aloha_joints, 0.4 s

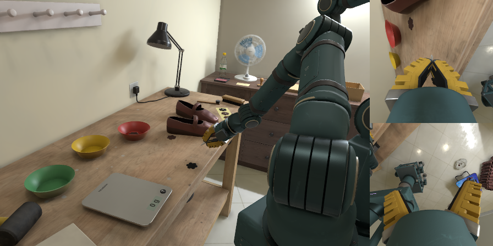R joints 5 -10 -14 115 -23 69 -11, 350 -390 361, 0 0 -100, 0 -100 0, 87. L joints -67 76 -38 103 -66 22 48, 549 -79 63, 65 31 -69, -63 -30 -72, 0. Torso joints 188. Camera -79 550 536, 71 -57 -41, -62 -79 3
[-1.172, 1.333, -0.667, 1.800, -1.155, 0.381, 0.835, 0.00, 0.084, -0.171, -0.244, 2.014, -0.400, 1.204, -0.200, 1.00, 0.188]

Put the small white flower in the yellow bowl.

[-1.086, 1.283, -0.761, 1.845, -1.310, 0.209, 0.839, 0.00, 0.085, -0.171, -0.246, 2.016, -0.400, 1.202, -0.200, 1.00, 0.189]
